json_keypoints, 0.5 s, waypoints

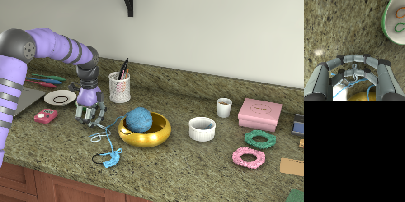R 579 -41 7, 1 0 -100, 99 -15 1, 0, tips 18 -6 131, 18 5 131, -18 7 131, -18 -8 131. Camera -583 -728 790, 82 33 -46, 37 -93 0
{"arm": {"points": [578.1, -40.7, 127.1, 568.9, -39.0, 7.0, 588.7, -42.1, 7.1], "thumb": [18.4, -6.1, 131.1], "index": [18.4, 4.6, 131.5], "middle": [-18.4, 7.0, 130.6], "ring": [-18.4, -8.1, 130.6]}}

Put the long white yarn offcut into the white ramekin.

{"arm": {"points": [581.4, 2.9, 175.4, 572.1, 4.5, 55.3, 591.9, 1.5, 55.4], "thumb": [18.4, 1.5, 126.1], "index": [18.4, -7.6, 124.3], "middle": [-18.4, -3.2, 124.8], "ring": [-18.4, 1.8, 124.7]}}
